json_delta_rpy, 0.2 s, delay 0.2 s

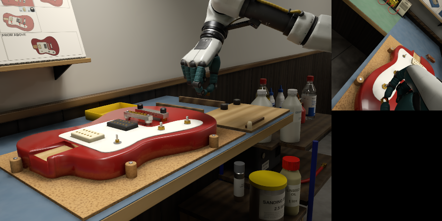R 473 -367 110, 0 0 -100, 38 92 0, 3, tips 18 33 107, 19 57 109, 6 45 63, -10 43 56, -22 42 51. Base. Camera 343 369 258, 29 -93 -24, -96 -29 -4

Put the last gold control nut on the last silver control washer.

{"arm": {"position": {"x": 26.6, "y": 38.6, "z": 0.2}, "rotation": {"roll": 0.3, "pitch": 0.3, "yaw": -1.7}, "grip": 0.00}}
